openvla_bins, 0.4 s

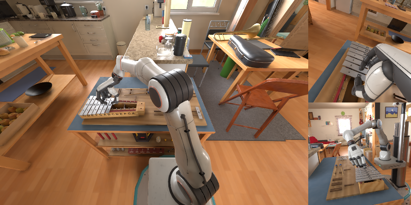R -302 14 699, 2 87 49, -100 -1 5, 13, tips 24 43 155, 25 90 157, 9 64 89, -13 61 79, -32 59 72. Base. Head 0 48. Camera 1348, 0 -67 -74

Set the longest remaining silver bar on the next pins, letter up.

184 116 111 134 127 130 22 128 129 128 128 128 128 128 127 138 128 125 135 130 125 134 128 128 128 128 128
